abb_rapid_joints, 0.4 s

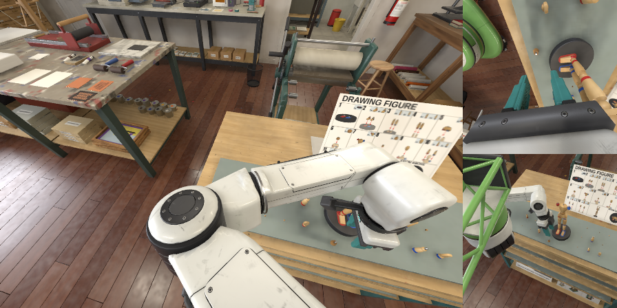R joints -52 71 102 128 -74 -80 27, 605 -131 970, -6 -24 -97, 97 -24 0, 41. Torso joints 507. Base. Camera 517 194 1421, 62 -1 -79, -1 -100 0
MoveAbsJ [-51.6,70.8,101.7,127.5,-74.3,-80.1,26.7], vmax, fine, tool0;
g_MoveTo 40.6;
Set_torso [506.9];
Set_base [0.0,0.0,0.0];

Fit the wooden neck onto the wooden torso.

MoveAbsJ [-54.3,66.7,110.2,123.6,-67.2,-74.6,30.8], vmax, fine, tool0;
Set_torso [507.9];
